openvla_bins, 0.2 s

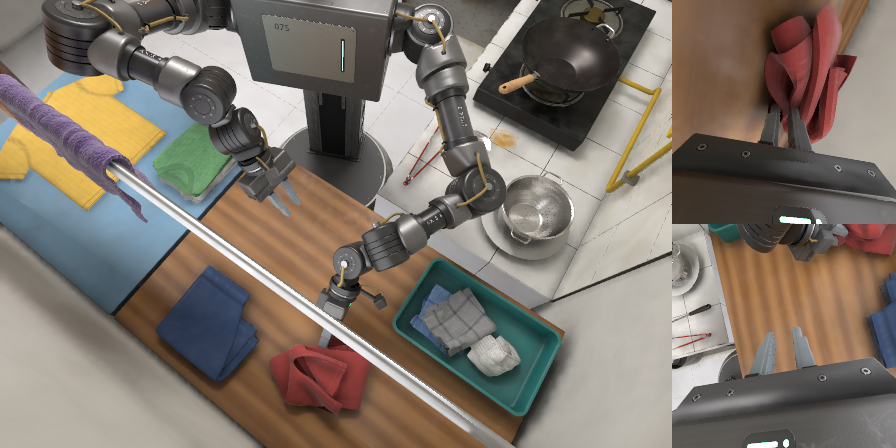R -100 -42 886, 42 63 66, -62 72 -29, 24. L -24 263 912, -31 90 31, -25 23 -94, 12. Base. Camera 1751, -1 -38 -93

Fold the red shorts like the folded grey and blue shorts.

128 128 128 128 128 128 55 128 129 128 123 126 129 29 128 128 128
